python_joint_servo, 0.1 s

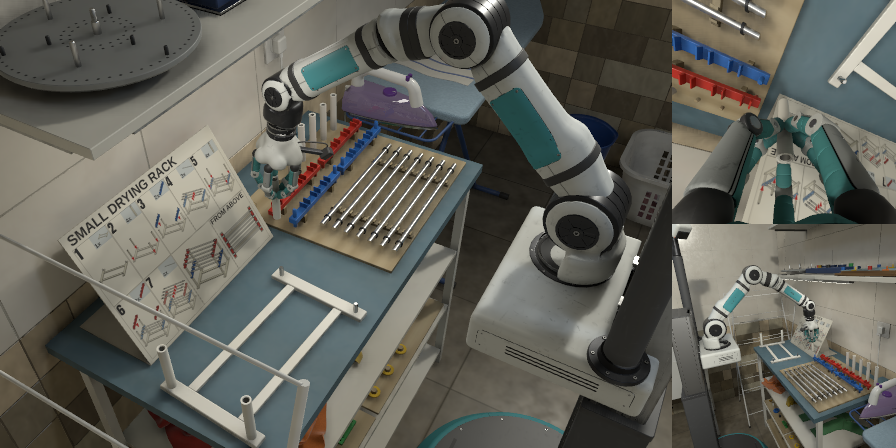R joints 0 36 90 4 46 -64, 682 14 1015, 13 5 -99, 47 88 11, 11, tips 0 -13 146, 13 -4 146, 9 11 146, -8 11 146, -12 -5 146. Torso joints 746. Base. Camera -2 918 1921, 38 -64 -67, -86 -51 0
arm.servo_j([0.000, 0.633, 1.574, 0.073, 0.809, -1.123])
arm.gripper.move(0.011)
arm.move_thumb(0.000, -0.013, 0.146)
arm.move_index(0.013, -0.004, 0.146)
arm.move_middle(0.009, 0.011, 0.146)
arm.move_ring(-0.008, 0.011, 0.146)
arm.move_little(-0.012, -0.005, 0.146)
torso.move(0.746)
base.move(0.000, 0.000, 0.000)

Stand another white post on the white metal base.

arm.servo_j([-0.071, 0.581, 1.680, 0.070, 0.764, -1.060])
arm.gripper.move(0.000)
arm.move_thumb(0.000, 0.004, 0.136)
arm.move_index(-0.009, 0.002, 0.131)
arm.move_middle(-0.007, -0.007, 0.131)
arm.move_ring(0.006, -0.008, 0.131)
arm.move_little(0.009, 0.005, 0.131)
base.move(0.000, 0.000, -0.001)
